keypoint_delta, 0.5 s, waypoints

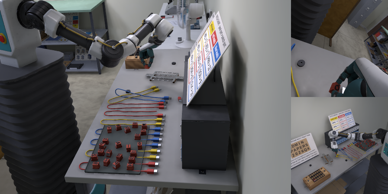R -31 606 1467, -1 100 0, -85 0 53, 7, tips 16 32 124, 15 62 125, 6 45 62, -10 43 56, -22 42 51. Base. Camera 1570, -3 48 88, 100 7 0

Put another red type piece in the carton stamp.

R500500499494500505505500497t500508498i501492498m500500500r500500500l500500500 B591546643
